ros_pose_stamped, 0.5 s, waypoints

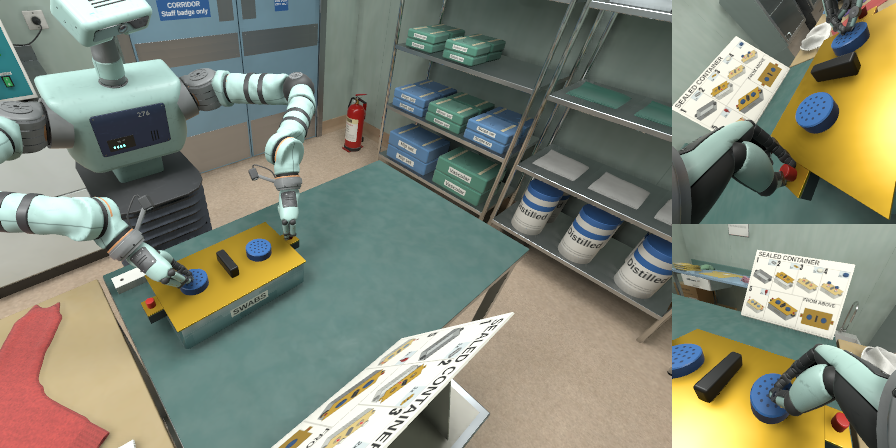R 635 -84 945, 0 57 -82, 100 -6 -5, 0, tips 15 33 102, 14 44 103, 5 38 53. L 637 158 927, 2 -2 -100, -90 42 -3, 0, tips -4 -33 100, 16 -40 103, 6 -38 53. Base. Camera 1175 -193 1517, -55 52 -65, 65 76 6
right_pose: {position: {x: 0.6353, y: -0.0839, z: 0.9452}, orientation: {x: -0.700, y: -0.649, z: -0.202, w: 0.222}}
right_gripper: {position: 0.0000}
right_thumb: {thumb_x: 0.0151, thumb_y: 0.0331, thumb_z: 0.1025}
right_index: {index_x: 0.0143, index_y: 0.0443, index_z: 0.1026}
right_middle: {middle_x: 0.0054, middle_y: 0.0381, middle_z: 0.0526}
left_pose: {position: {x: 0.6368, y: 0.1583, z: 0.9270}, orientation: {x: -0.536, y: 0.844, z: -0.014, w: 0.003}}
left_gripper: {position: 0.0000}
left_thumb: {thumb_x: -0.0037, thumb_y: -0.0333, thumb_z: 0.1001}
left_index: {index_x: 0.0155, index_y: -0.0403, index_z: 0.1032}
left_middle: {middle_x: 0.0056, middle_y: -0.0376, middle_z: 0.0529}
base: {forward: 0.0000, left: 0.0000, turn_left: 0.000}

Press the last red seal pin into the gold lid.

right_pose: {position: {x: 0.6363, y: -0.0829, z: 0.9419}, orientation: {x: -0.700, y: -0.649, z: -0.200, w: 0.221}}
right_gripper: {position: 0.0006}
right_thumb: {thumb_x: 0.0134, thumb_y: 0.0356, thumb_z: 0.1020}
right_index: {index_x: 0.0141, index_y: 0.0448, index_z: 0.1028}
right_middle: {middle_x: 0.0054, middle_y: 0.0381, middle_z: 0.0525}
left_pose: {position: {x: 0.6366, y: 0.1641, z: 0.9258}, orientation: {x: -0.535, y: 0.845, z: 0.000, w: -0.001}}
left_thumb: {thumb_x: 0.0139, thumb_y: -0.0492, thumb_z: 0.0961}
left_index: {index_x: 0.0174, index_y: -0.0267, index_z: 0.0963}
left_middle: {middle_x: 0.0056, middle_y: -0.0379, middle_z: 0.0536}
base: {forward: -0.0009, left: 0.0000, turn_left: 0.000}
